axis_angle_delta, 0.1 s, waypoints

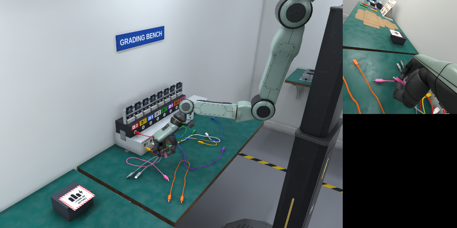R 437 322 87, -13 8 -99, 55 84 -1, 1, tips 25 41 128, 25 66 130, 8 55 75, -13 52 67. Base. Camera -300 1133 860, 58 -68 -45, -75 -66 2

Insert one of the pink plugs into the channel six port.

position: 2.4 -5.9 2.1; rotation: -0.05 0.02 -1.00 30.1; gripper: 0.0; thumb: 0.2 1.3 -0.6; index: 0.2 -1.1 -0.6; middle: 0.0 0.0 0.0; ring: 0.0 0.0 0.0
base: 0.0 0.0 0.0
